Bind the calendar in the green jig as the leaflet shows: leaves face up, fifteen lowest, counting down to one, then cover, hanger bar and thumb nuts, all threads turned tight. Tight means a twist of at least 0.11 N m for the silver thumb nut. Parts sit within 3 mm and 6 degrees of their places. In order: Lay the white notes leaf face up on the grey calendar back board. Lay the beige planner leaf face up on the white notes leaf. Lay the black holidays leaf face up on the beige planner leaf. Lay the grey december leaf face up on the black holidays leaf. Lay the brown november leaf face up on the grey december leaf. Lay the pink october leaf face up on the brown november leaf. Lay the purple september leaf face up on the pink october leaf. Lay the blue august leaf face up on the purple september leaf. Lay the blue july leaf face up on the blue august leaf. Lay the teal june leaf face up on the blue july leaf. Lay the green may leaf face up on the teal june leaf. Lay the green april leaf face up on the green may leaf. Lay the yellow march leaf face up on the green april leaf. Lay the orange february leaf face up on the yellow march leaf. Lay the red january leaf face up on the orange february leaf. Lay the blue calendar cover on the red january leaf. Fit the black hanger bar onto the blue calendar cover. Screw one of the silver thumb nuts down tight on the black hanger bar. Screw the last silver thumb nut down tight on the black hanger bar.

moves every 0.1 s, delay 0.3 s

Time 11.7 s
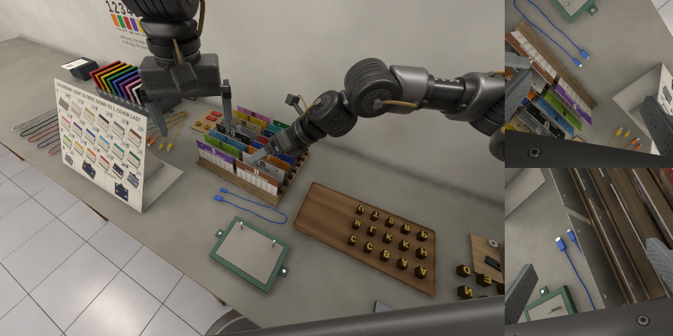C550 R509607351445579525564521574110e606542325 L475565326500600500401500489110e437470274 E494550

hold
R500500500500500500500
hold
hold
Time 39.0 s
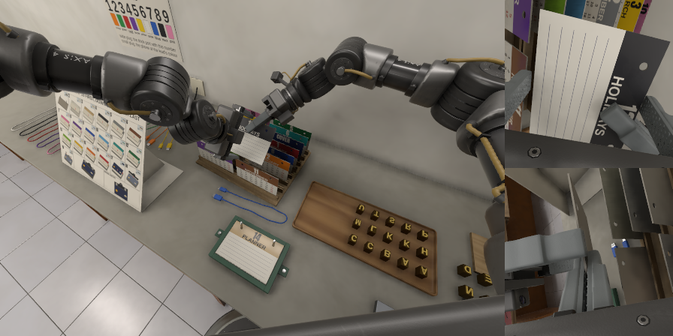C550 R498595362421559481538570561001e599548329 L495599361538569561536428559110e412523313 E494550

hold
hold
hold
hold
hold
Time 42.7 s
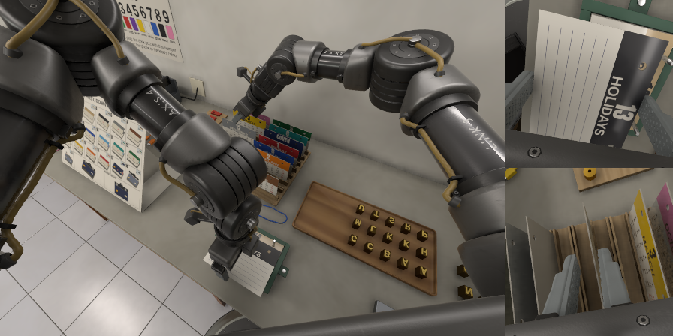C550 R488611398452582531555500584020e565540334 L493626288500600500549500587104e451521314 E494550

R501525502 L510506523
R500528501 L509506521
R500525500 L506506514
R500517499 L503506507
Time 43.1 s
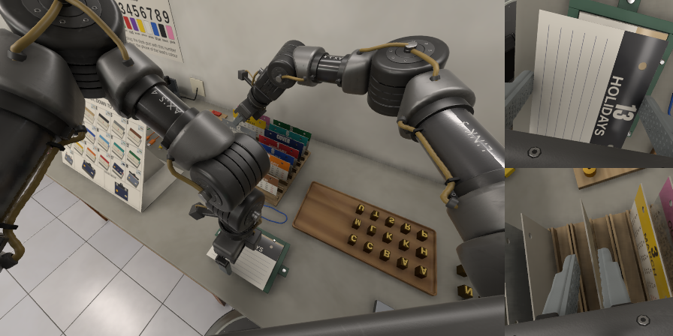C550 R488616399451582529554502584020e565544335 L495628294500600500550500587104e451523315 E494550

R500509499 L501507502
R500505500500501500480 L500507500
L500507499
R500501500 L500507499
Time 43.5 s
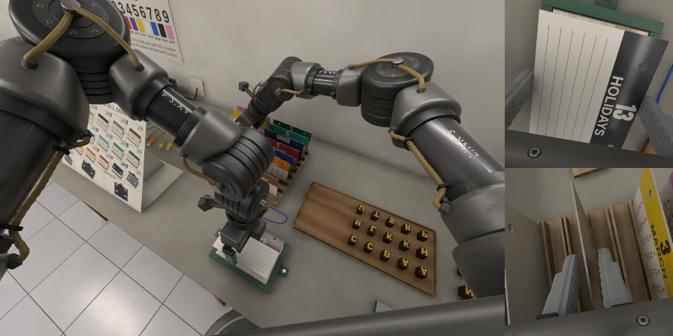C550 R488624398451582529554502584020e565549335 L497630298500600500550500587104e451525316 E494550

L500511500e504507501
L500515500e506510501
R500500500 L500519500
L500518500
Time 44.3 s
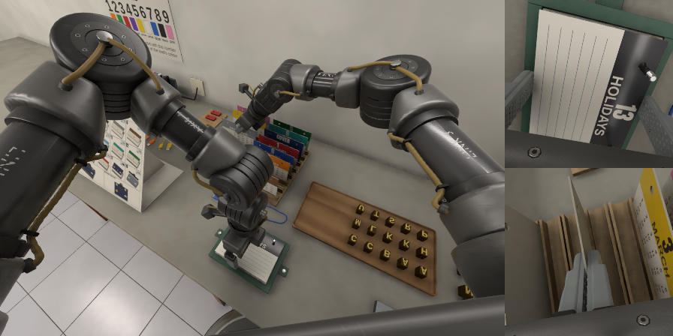C550 R488625399451582530555503584001e564550335 L497640298500600500550500587104e453533317 E494550

R500472500e502478499
R500461499
R500453499
R500452499 L500498499
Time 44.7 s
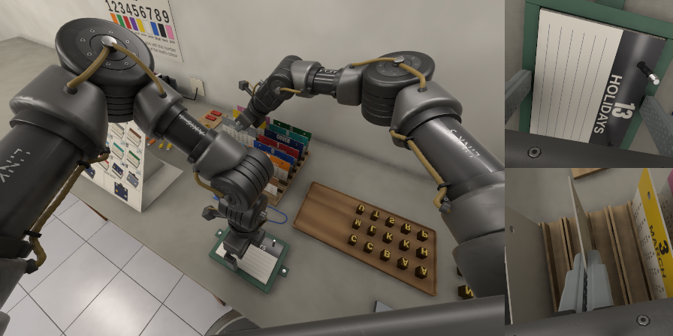C550 R488620399451582530555503584001e565546335 L497641298500600500550500587110e453533317 E494550

R500453498 L500491500
R501456496498499501500 L500480502
R503466488494499504500 L499465509503500499500
R505480479490499506500 L498455517506501496500
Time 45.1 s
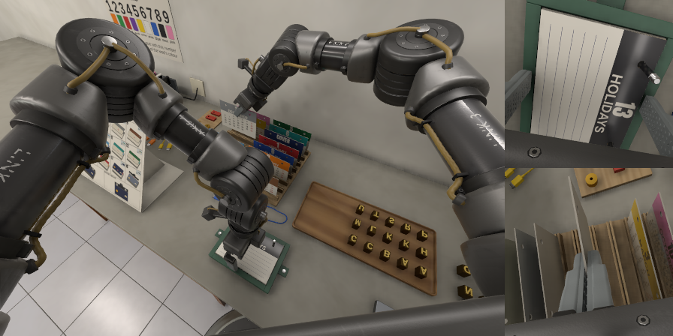C550 R488602398451582530555502584001e566534333 L497640298500600500550500587110e453533317 E494550

R507494474487500508500 L496456531511501493500
R507500472486500509500 L495462543515501491500e466469492
R508504473485499509500 L493467550517500490500e465475492
R508504472485499509500 L493467552518500489500e463480492
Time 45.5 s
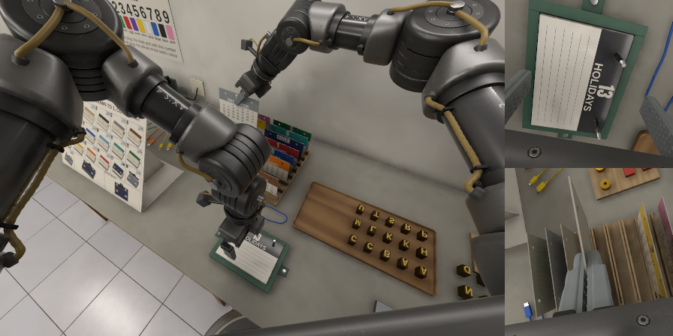C550 R490592392445581520553515583001e572530332 L496624304505600508551491586110e446520315 E494550

R507503472486499509500 L493467550518500489500e461486493
R507503472486499509500 L493467550518501489500e461491493
R508502473486499509500 L493466550518501489500
R508503473486499508500 L493466550518501489500
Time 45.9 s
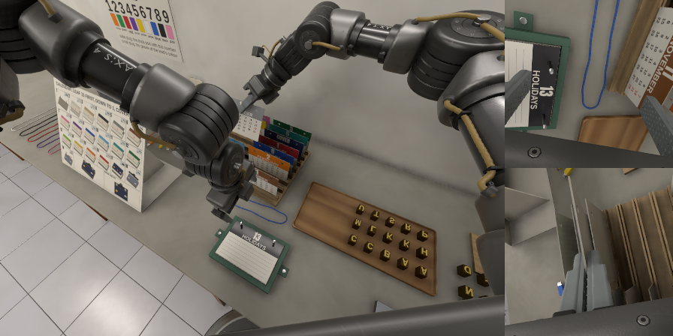C550 R493593381435576505550538578001e583535332 L494611324518593531548464580110e431511312 E494550

R508503473486499508500 L494467551518500489500
R507502473486499509500 L495469550517500490500
R506502478488499507500 L498482542513500492500e477514500
R505501483491499506500 L503496532509500495500e490516504
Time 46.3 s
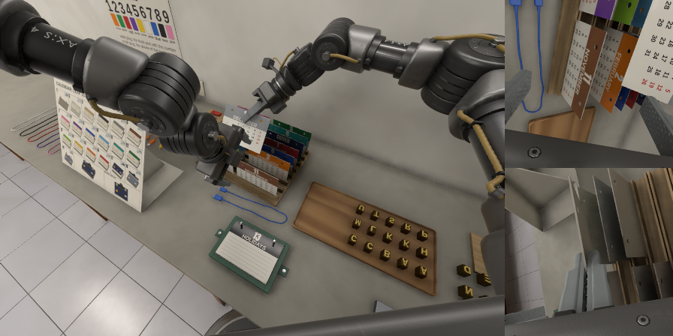C550 R496594370427568491544557570001e592542331 L491598343532580551542440568110e416511309 E494550

R503500489495500504500 L505506519e500514506
R502501493497500502500 L505507510e501509504
R501500497 L503504503
hold
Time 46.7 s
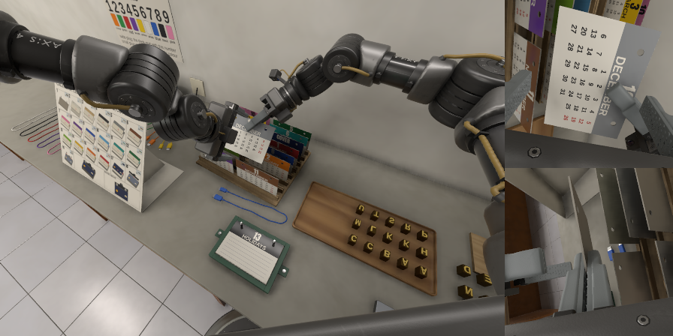C550 R498595363422560482538568562001e598548329 L492594357537570561536428560110e410517310 E494550

hold
hold
hold
L503504504
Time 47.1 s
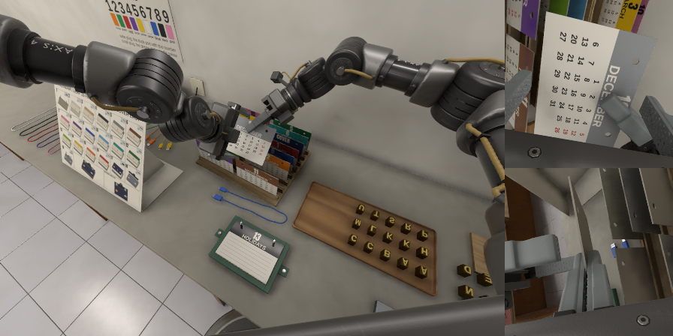C550 R498595362422559482538569561001e599548329 L492595358537570561536428559110e411518311 E494550

L505508507500500499500
L505510508
L504508507
L502504504
L502502502
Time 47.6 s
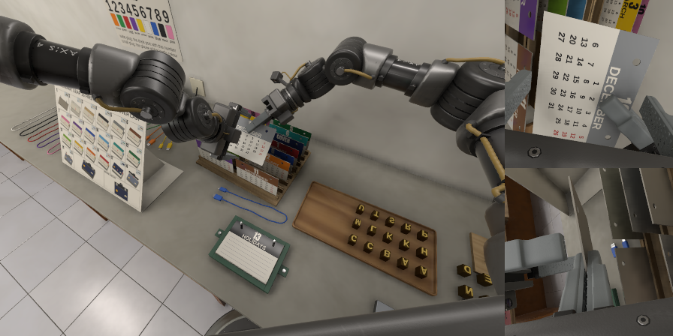C550 R498595362422559482538569562001e599548329 L493597360538569561536428559110e412521312 E494550

L501501500
hold
hold
L500500500500500500487
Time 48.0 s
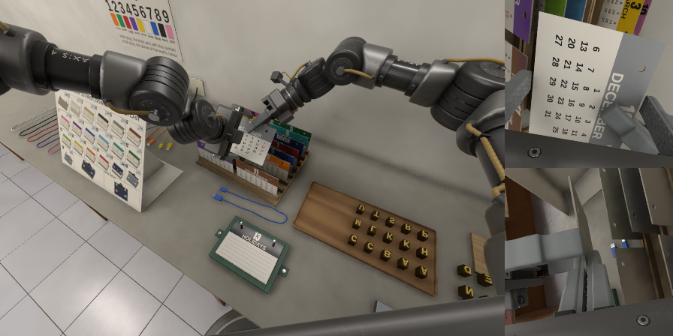C550 R498595362422559482538569562001e599548329 L494599361538569561536428559110e412522313 E494550

hold
hold
hold
hold
hold
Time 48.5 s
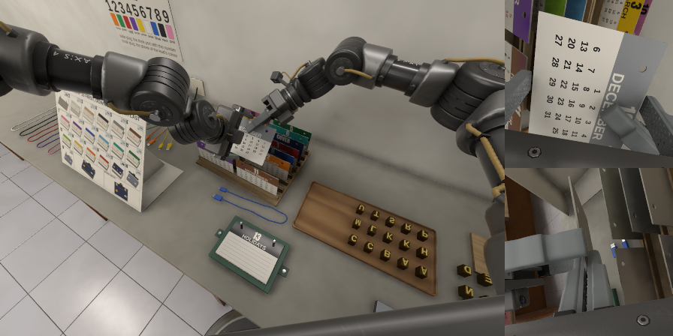C550 R498595362422559482538569562001e599548329 L494599361538569561536428559105e412522313 E494550

hold
L500499499500500500504
R500500500500500500519
hold
L500500500
hold
R505496501 L497505495
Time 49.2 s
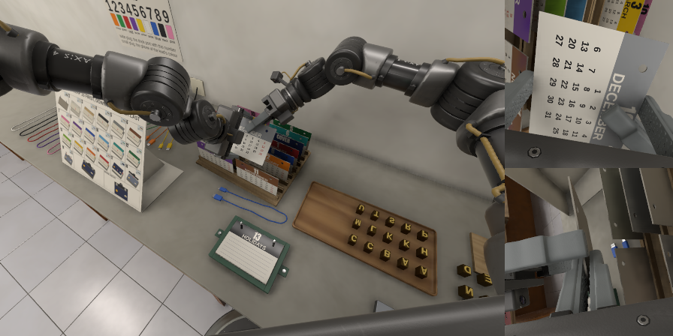C550 R498595362422559482538569562019e599548329 L495599361538570561536428560104e412522313 E494550

R514489503 L494512487499500501500
R523484502503500499500 L492519473496500502500
R526485498507500496500 L494520459492500505500e511494501
R521491494512501493500 L496519448486500509500e524481500
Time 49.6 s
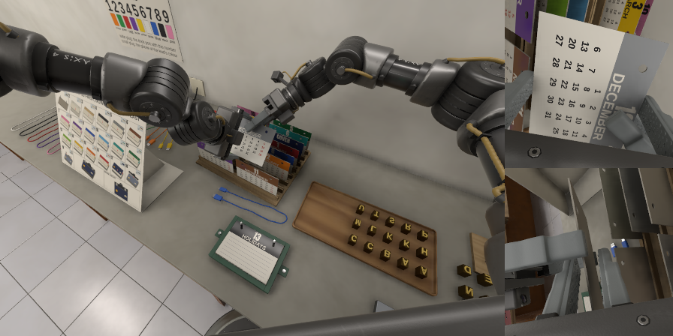C550 R500593363422559481538569561020e600547328 L494601359538570561536428560104e412523313 E494550

R509503488515501491500 L500515444484500510500e533477499
R500511485516501490500 L501513443483499511500
R496514485516501490500 L501513442483499511500
R495514486515501490500 L500512443483499511500
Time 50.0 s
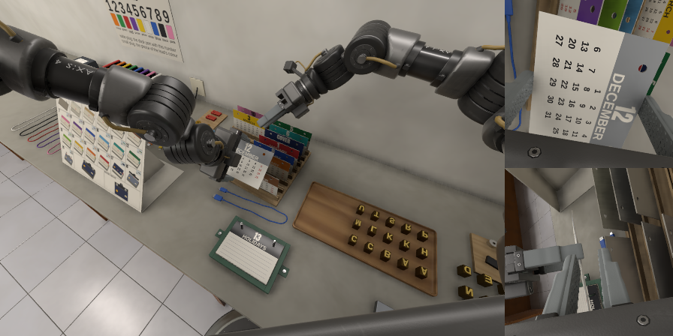C550 R507591361427567490543557570020e606542325 L492609342531581550541441569104e418519313 E494550

R495514485515501490500 L501512443483499510500e535487497
R496513485516501490500 L501511443483500510500
R496512484516500490500e489487503 L501511442483500510500
R496515484516500490500 L501512442483499511500
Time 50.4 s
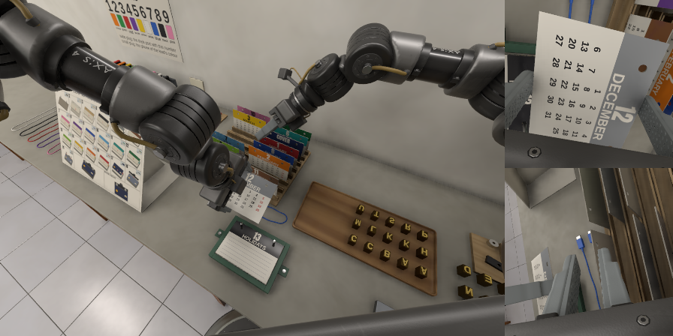C550 R506596355437577507550535579020e607539324 L492613319519593531547464580104e432513312 E494550

R495519485516500489500 L501515443483499511500
R496524488513501491500 L501518452485499509500
R497525493508501495500 L501521468490500505500
R499523496504500498500 L500520484494500503500
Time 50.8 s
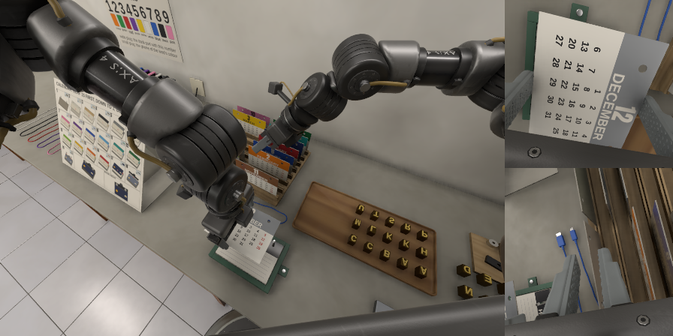C550 R504602349448582524554510584020e601535327 L493618297505599510550489586104e445513312 E494550

R500516499 L500515494
R500508500 L501508498
R500504499 L500504499
hold
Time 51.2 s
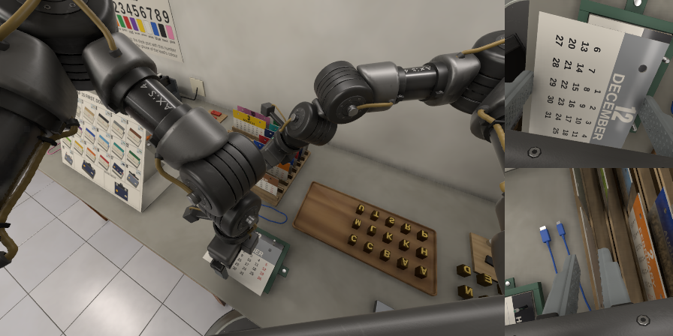C550 R504610347451582531554500584020e597539328 L493626288499600500550501587104e451520314 E494550

hold
hold
R499507500501501499500 L504501509
R499515500502501498500 L508503518
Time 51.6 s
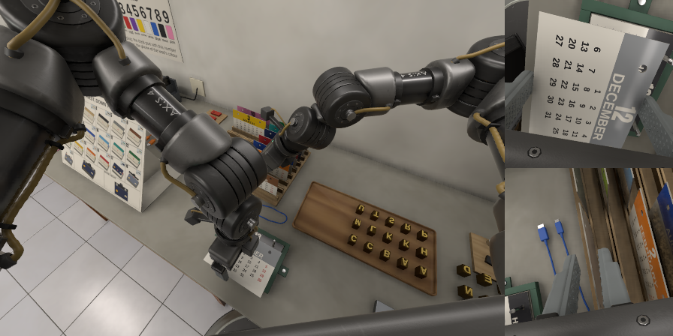C550 R504612347451582531554500584020e597540329 L493627288500600500550500587104e451521314 E494550

R499524499 L509505523e497504502
R500527501 L508506521500500499500e499504501
R500524500 L506507514
R501518500 L503507508
R500510499 L501507502
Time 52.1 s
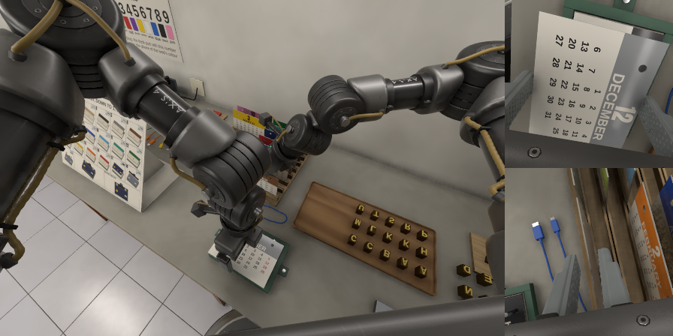C550 R504618347453582533555498584020e596545330 L496628295500600500550501587104e451522315 E494550

R500505499500500500480 L500506500
L500507500
R500501500 L500508500
L500511500
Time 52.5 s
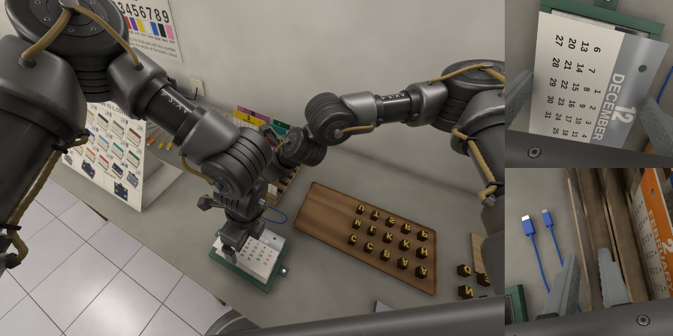C550 R503624347453582533555498584020e595550330 L497631298500600500550500587104e451525316 E494550

L500514499
L500517500
L500517500
L500511500
